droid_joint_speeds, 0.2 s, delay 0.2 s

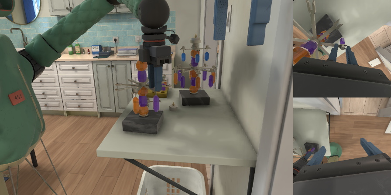R joints -24 133 33 93 128 -89 24, 731 -447 325, 0 0 -100, 0 -100 0, 110. L joints 128 10 -110 102 -55 74 101, 632 -173 170, 0 0 -100, 36 -93 0, 26. Torso joints 475. Base. Camera 552 -799 345, 8 94 -32, 99 -9 -4

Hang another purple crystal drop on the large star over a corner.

[0.00, 0.00, 0.00, 0.00, 0.00, 0.00, 0.00, 0.00, 0.04, 0.20, 0.02, -0.02, 0.02, 0.15, -0.17, 0.77, -0.001, 0.000, 0.000, 0.00]
